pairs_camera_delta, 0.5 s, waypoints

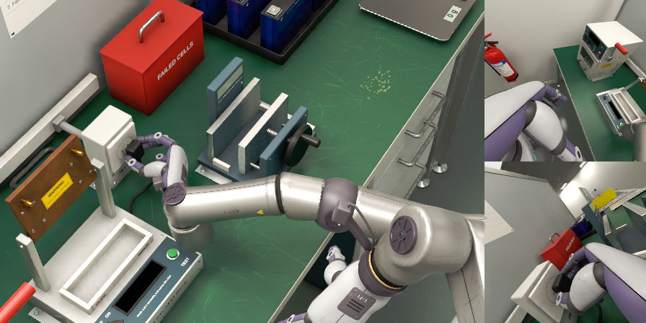R -219 -21 1669, -82 -24 51, 51 -71 49, 30, tips 15 28 136, 25 75 138, 6 74 137, -11 28 70. L 99 183 1126, -19 1 98, 51 -85 11, 106, tips 17 12 136, 28 -115 137, 6 -116 138, -18 -116 134. Camera 2227, -1 -62 -79

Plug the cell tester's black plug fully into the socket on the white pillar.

R: position x=-4 y=+6 z=+2 rotation rx=-0.2 ry=-0.2 rz=+0.2 grip=-14 thumb thumb_x=+7 thumb_y=+14 thumb_z=-3 index index_x=-1 index_y=-7 index_z=-2 middle middle_x=+0 middle_y=-7 middle_z=-2 ring ring_x=+0 ring_y=+0 ring_z=+0 | L: position x=+0 y=+0 z=+0
